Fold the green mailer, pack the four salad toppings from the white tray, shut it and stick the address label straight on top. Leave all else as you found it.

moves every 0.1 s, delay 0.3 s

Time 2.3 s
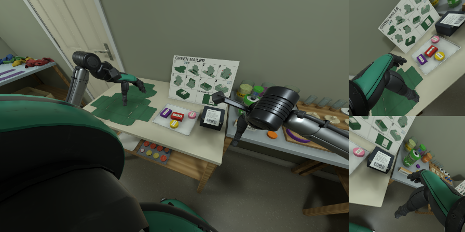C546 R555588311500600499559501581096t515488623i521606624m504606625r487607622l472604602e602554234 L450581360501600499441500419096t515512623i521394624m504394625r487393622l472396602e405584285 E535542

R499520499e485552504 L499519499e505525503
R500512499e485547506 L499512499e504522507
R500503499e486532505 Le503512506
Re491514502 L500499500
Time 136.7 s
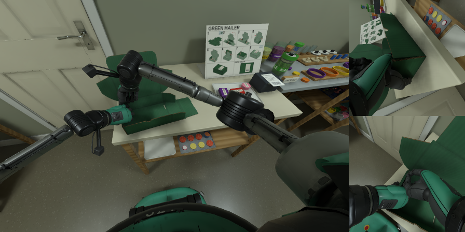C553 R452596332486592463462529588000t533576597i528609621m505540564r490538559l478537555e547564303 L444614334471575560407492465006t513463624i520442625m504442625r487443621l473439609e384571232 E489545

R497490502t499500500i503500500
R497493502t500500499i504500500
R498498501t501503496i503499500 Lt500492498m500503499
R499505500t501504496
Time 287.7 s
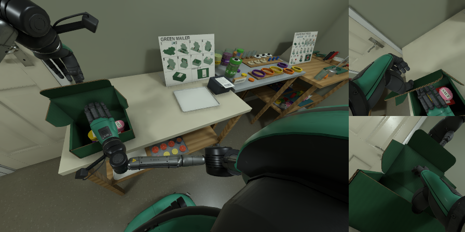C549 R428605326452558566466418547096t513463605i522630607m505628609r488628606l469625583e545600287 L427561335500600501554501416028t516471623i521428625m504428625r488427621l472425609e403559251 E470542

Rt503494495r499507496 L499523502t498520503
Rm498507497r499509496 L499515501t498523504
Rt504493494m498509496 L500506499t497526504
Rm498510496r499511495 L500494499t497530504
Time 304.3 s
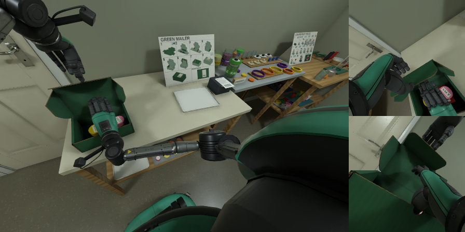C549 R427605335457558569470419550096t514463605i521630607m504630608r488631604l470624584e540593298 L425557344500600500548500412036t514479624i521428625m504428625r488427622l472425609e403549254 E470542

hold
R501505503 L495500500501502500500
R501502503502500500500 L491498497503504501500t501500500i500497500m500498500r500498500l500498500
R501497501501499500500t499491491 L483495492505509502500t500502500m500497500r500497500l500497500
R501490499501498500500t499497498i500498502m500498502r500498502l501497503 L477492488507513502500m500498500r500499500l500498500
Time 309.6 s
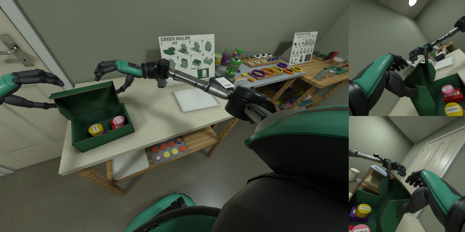C549 R443569347423560478442420484068t515505624i521588625m504588625r488590621l473591608e562563320 L408567327559561553455580459068t514495624i521412625m504412625r488411622l472409609e399581222 E470542

R505506491 L506506491
R503504494 L504504494
L502501497
Lt502499500
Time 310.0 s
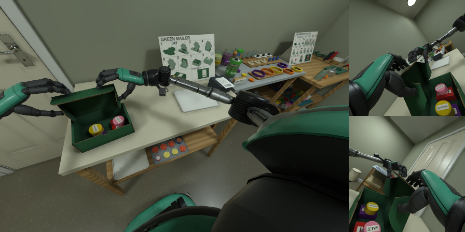C549 R445575341423560477442420483069t514505624i521589625m504588625r488590621l473591608e567566317 L412572322559561553455580459068t514495624i521412625m504412625r488411622l472409609e401586215 E470542

Ri500498500
Rt502501500
R500500499 L500500500t501498500
R501501497t502501501i500498501 L501501498
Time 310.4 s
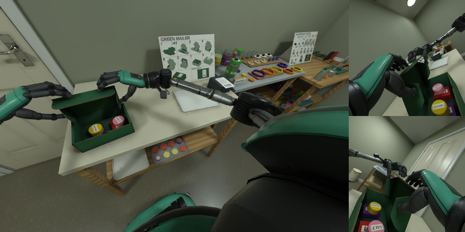C549 R446575340423560477442420483069t514505624i521589625m504589625r488590621l473591608e567566317 L413573321559561553455580459068t515495624i521412625m504412625r488411622l472409609e401586214 E470542

R503504495 L503503495
R505507492 L505506491
R506510489t500501500i500499500r500498500l500498501 L507509489
R508513486t500507500i500497500m500497500r500494500l500495501 L509513487e503506482
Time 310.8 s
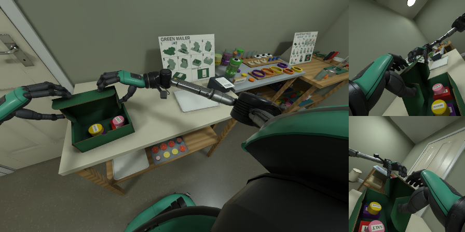C549 R446575340424560477442420483069t515505624i521589625m504589625r488590621l473591608e568566317 L413573321559561553455580459068t515495624i521412625m504412625r488411622l472409609e401586214 E470542

R508516485500500500500m500496500 L509515486
R507517486t500505500m500494500 L508515486t500499500
R506517489t500504500m500495500r500499500 L506515489
R503515493 L504512494
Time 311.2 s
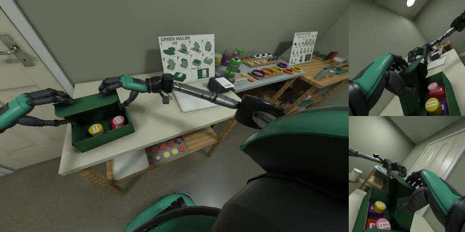C549 R449579336423560477442420483069t515506625i521588626m504591625r488587621l473589609e571568315 L415577317559561554455580459068t515494624i521412625m504412625r488411622l472409609e402588208 E470542

R501512497 L502509497m500502500
Lm500502500
Rt501500500m499496500 Lt500501500m500501500
Rt500498500i500501500
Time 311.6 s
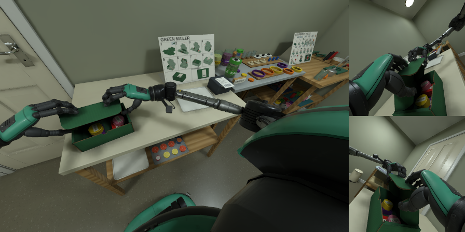C549 R451584331423559478443420483063t515511625i521586626m505591625r487585621l473586609e574570312 L418582312559560554455580459068t515494624i521412625m504410625r488411622l472409609e404591203 E470542

Rt500497500i500502500
Rt500496500
Ri500502500m499497501
Rt500497500
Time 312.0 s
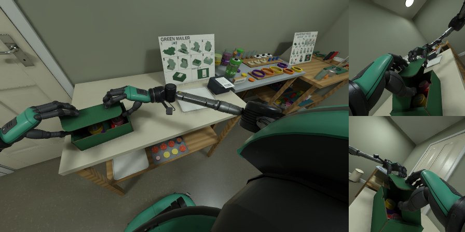C549 R451585330423560477443420483063t515510625i521586626m505591625r487585621l473586609e575570312 L418583311559560554455580459067t515494624i521412625m504412625r488411622l472409609e405591202 E470542

Rt500499500
Rt500504500i500497500m499495500
hold
L497497498
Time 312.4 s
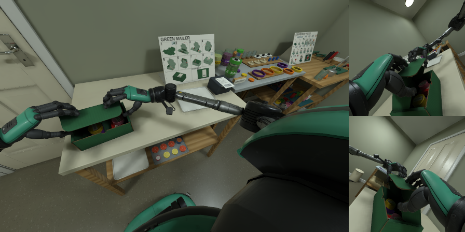C549 R451585330423560477443420483067t515508625i521589626m505591626r487585621l473586609e575570312 L418583311559561554455580459068t515495624i521412625m504412625r488411622l472409609e405591202 E470542

L494494496500499500500
L491489495498497502500
Rt499500500i500501500m499496500 L490484495496494503500t500498500i500502500m500502500r500502500l500502500
Rt499499500i500502500 L489479497493490506500t500495500i500503500m500501500
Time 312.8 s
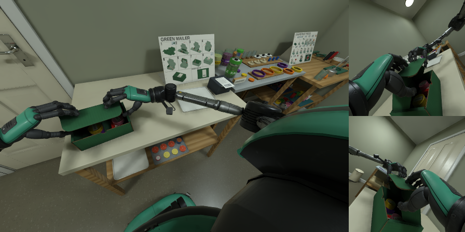C549 R451585330423560477443420483064t516510625i521586626m505591625r487585621l473586609e575570312 L418583311559561554455580459068t515495624i521412625m504412625r488411622l472409609e404591202 E470542

Rt499498500 L491478499490486508500t500498500i500502500m500501500l500501500
Rt499497500i500502500m499497500 L494478502487483509500
L498481505486481509500t500499500i500501500m500502500r500502500l500502500
L502485507485481508500t500496500i500503500m500501500l500502500
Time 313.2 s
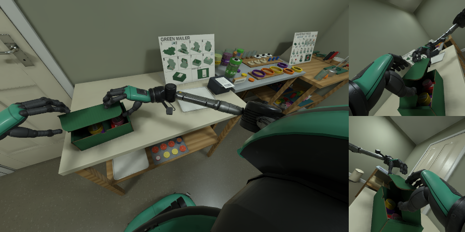C549 R451585330423560477443420483064t516510625i521586626m505591625r487585621l473586609e575570312 L414577309551566554455575451064t515493624i521413625m504413625r488413622l473411609e400587197 E470542

Rt500502500i500498500m499496500 L506488508484481507500t500499500i500501500m500501500
Rt500504500 L508492509484480505500m500501500
L509495510483479505500
L510497511483479504500
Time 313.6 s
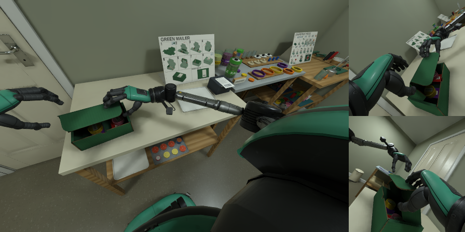C549 R451585330423560477443420483066t515508625i521588626m505591625r487585621l473586609e575570312 L412570311528583549462556426061t515491624i521415625m504414625r488414622l472413609e390575193 E470542

Rt499500500 L510497513483479503500
Rt499498500i500501500 L511499513483480502500
Rt499497500 L513501514482480501500
Rt499496500i500502500m499497500 L515504515482480499500
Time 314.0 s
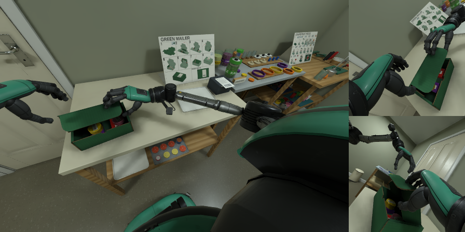C549 R451585330423560477443420483063t516511625i521586626m505591625r487585621l473586609e575570312 L415568314509595531484532407060t515490624i521415625m504415625r488415622l472413609e386568203 E470542

L517506516482481497500e514489551
Rt499496500 L518508516482481496500
Rt500501500i500499500m499496500 L517509515482481495500
R500501501t500504500i500498500 L515508513484483496500
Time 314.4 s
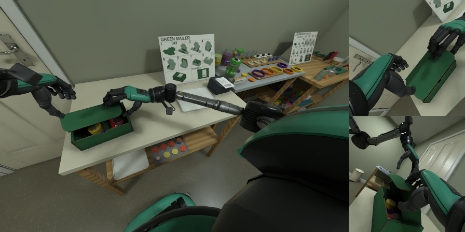C549 R451585330423560477443420483064t516510625i521587626m505591625r487585621l473586609e575570312 L421569318502600507512507401060t515490624i521415625m504415625r488415622l472413609e389566224 E470542

L513507511486486497500e516487529
Rt499496499i500501499m499497500r500504500l500503500 L510505508490490497500e509486519
Rr500505500l500505499 L506503506494493498500e505488511
Ri500502500m499496500
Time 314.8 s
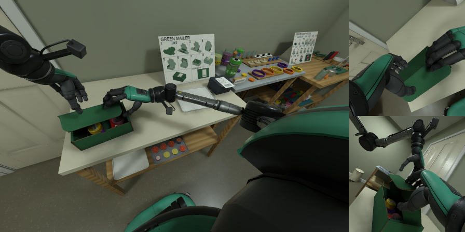C549 R451585330423560477443420483065t516509625i521587626m505591625r487585621l473586609e575570312 L428572323510598482537480409060t515490624i521415625m504415625r488415622l472413609e398561242 E470542

Rr500501500 L501500501499499500500
Rm499495500
Rt500499500
R500500500500500500500m499494500
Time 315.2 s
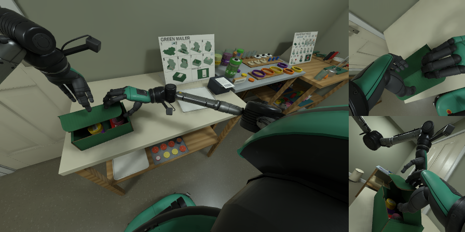C549 R451586330423560477443420483068t515506624i521588625m504591625r487589621l473589609e575570312 L432574325514595473546470416060t515490624i521415625m504415625r488415622l472413609e401557248 E470542

hold
Rm500493499 L500500500
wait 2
R500502503500501499500
R500503504m500494500 L500499500e497495499
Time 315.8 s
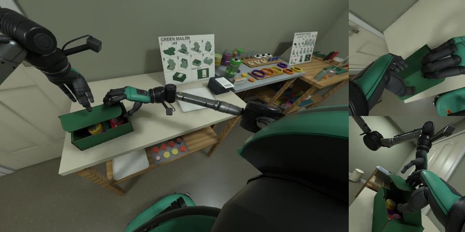C549 R451585330423560477443420483069t515505624i521589626m504590625r487589621l473588609e575570312 L432574325515595473546469417060t515490624i521415625m504415625r488415622l472413609e401557249 E470542

R500504504
R500503503m499493500
hold
hold
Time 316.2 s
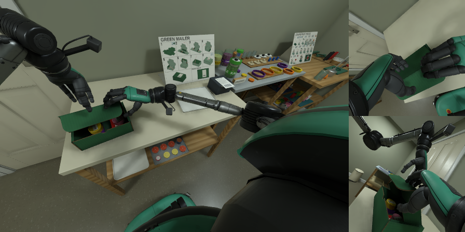C549 R451586330423560477443420483069t515505624i521589626m505589625r487589621l473588609e575570312 L432574325514595473546469416060t515490624i521415625m504415625r488415622l472413609e400556249 E470542

L501502500501500500500
L501505500503500501500
R502500504 L501510501504499503500
R504498509500501498500t500498500i500502500m499497500r500502500l499504499 L502513501506498504500
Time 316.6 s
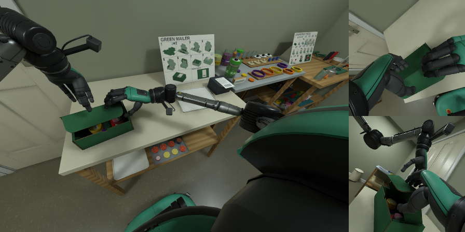C549 R451586331423560478443420483068t515505624i521589626m504588625r487589621l473588609e575571312 L432574325514595473546469417060t515490624i521415625m504415625r488415622l472413609e400556248 E470542

R503496518501502494500 L502513501507498504500
R500495525502503490500m499499500r500501500 L502512500507499504500
R493496533503505485500 L502508499506500503500
R486498539505506481500m499500500 L502506499505500502500t500499500i500501500r500503500l500503500
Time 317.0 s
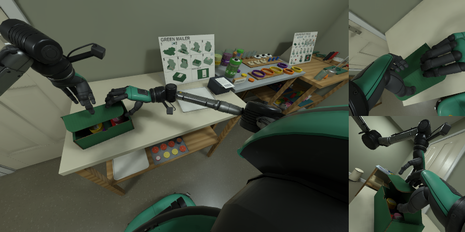C549 R452586332423560478442420483068t515505624i521589626m504587625r487590621l473589609e575570312 L433577326512597479548476416060t515490624i521415625m504415625r488415622l472413609e399558246 E470542

R479501539505507477500m501503500 L501504499503500502500t500494500i500503500m500501500r500506500l500506500
R476507536504508474500m501504500 L500503499503500502500t500492500i500504500m500502500
R475514530503508473500 L500503499503500502500t499500500i500501500r500499500l500498500
R476519523502507474500 L501502499503500502500t500503500i500501500m500503500l500497500
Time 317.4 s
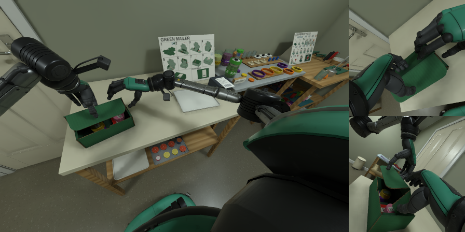C549 R450585345436575485426434484070t515503624i521590626m503586625r487591621l472592608e570560319 L433581326507599488550486414060t515490624i521415625m504415625r488415622l472414609e398561243 E470542

R481526515502506477500 L501502499502500501500
R486531508501505481500 L501502499502500501500
R493532501500503488500 L501502499502500501500
R498529496500502494500 L501502499503500502500t500499500m500501500r500503500l500502500
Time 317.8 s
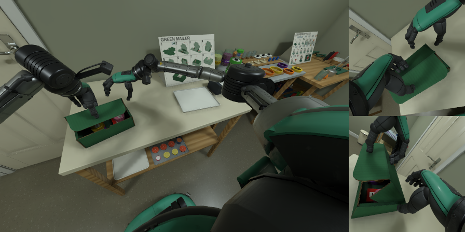C549 R442591359467594492406466492072t515503624i521590626m504590625r487591621l472592608e551546326 L433582326504600493550492414055t515487624i521417625m504416625r488418622l472415609e397562242 E470542

R502523494 L501502499506501504500t500494500i500503500r500506500l500505500
R504520491500499498500i501497500 L502504498509501506500t500492500i500504500m500501500
R503510493i501496500 L501506498512500507500i500504500m500501500l500503500
R502505495 L501507498514500508500t501493499i500504500m500502500r500502500l500502500
